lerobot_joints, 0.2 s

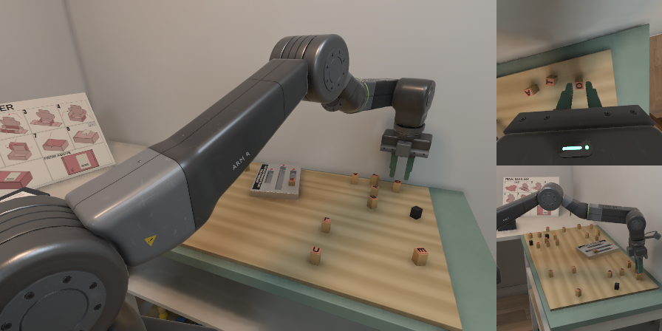R joints 34 77 18 2 76 -12, 689 -492 68, 13 -5 -99, -38 -93 0, 25. Torso joints 497. Camera -87 -232 423, 89 20 -41, 20 -98 -4
{"j1.pos": 33.8, "j2.pos": 77.5, "j3.pos": 18.2, "j4.pos": 1.8, "j5.pos": 76.1, "j6.pos": -12.1, "grip.pos": 23, "t1.pos": 496.5}

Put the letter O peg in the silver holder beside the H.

{"j1.pos": 33.7, "j2.pos": 78.3, "j3.pos": 18.1, "j4.pos": 1.9, "j5.pos": 75.5, "j6.pos": -12.5, "grip.pos": 23, "t1.pos": 496.5}
